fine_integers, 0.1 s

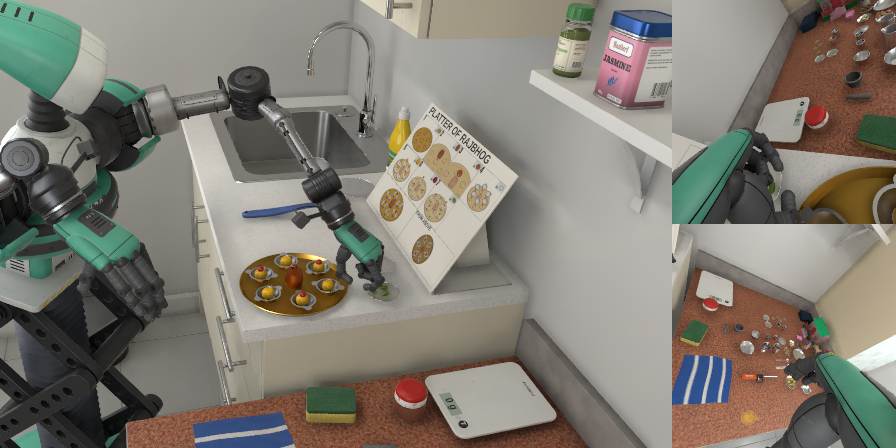R 382 -317 249, 0 0 -100, 100 0 0, 96, tips 15 -12 123, 21 106 124, 4 106 125, -13 107 122, -28 104 102. L 625 128 28, 2 1 -100, -96 27 -1, 13, tips 18 -27 107, 18 -67 108, 7 -43 74, -10 -40 66, -22 -39 59. Base. Camera 847 -973 813, -21 84 -50, 96 28 6
38188,-31706,24919,-22211,-22211,2,9600,1499,-1206,12306,2110,10567,12423,397,10634,12532,-1252,10670,12162,-2813,10437,10222,62457,12815,2794,-18796,24901,-24,1269,1790,-2724,10671,1753,-6682,10767,664,-4304,7401,-971,-4002,6570,-2164,-3936,5911,0,0,0

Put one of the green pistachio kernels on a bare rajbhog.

38211,-31698,24903,-22207,-22210,11,9600,1492,-1200,12307,2112,10562,12425,393,10631,12533,-1256,10666,12164,-2816,10434,10224,65894,15004,2055,-16635,26316,-131,1268,1787,-2733,10670,1773,-6636,10761,665,-4305,7412,-971,-4003,6584,-2146,-3937,5915,-1,-1,2
